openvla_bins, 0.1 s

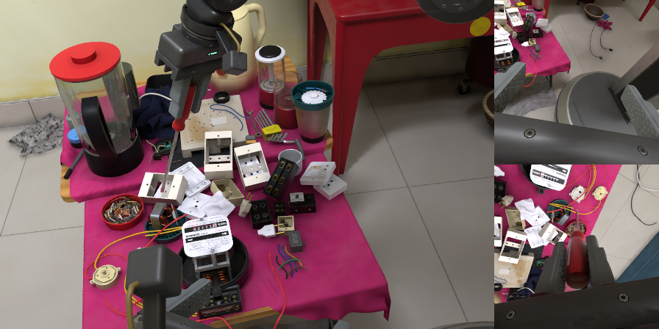R -91 -86 816, -27 72 64, -70 31 -64, 23. L 14 120 438, 43 -17 89, 90 18 -40, 110. Camera 808, -9 -75 -66

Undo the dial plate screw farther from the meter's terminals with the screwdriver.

129 134 131 129 143 116 0 128 128 128 128 128 128 255
